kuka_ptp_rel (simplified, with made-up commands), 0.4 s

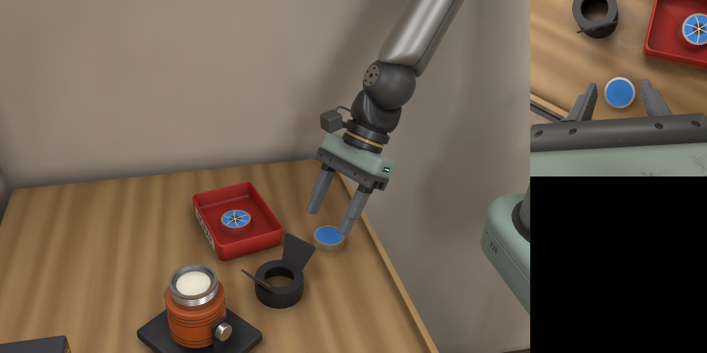R joints 79 23 55 144 -130 -9 71, 395 -87 55, 43 26 -87, 52 -86 0, 58. Torso joints 511. Camera 600 577 591, -13 -82 -56, -99 16 -1

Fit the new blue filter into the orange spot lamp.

PTP_REL {A1 -0.23, A2 5.00, A3 0.05, A4 0.26, A5 0.16, A6 4.67, A7 -2.34}
GRIP(68.3)
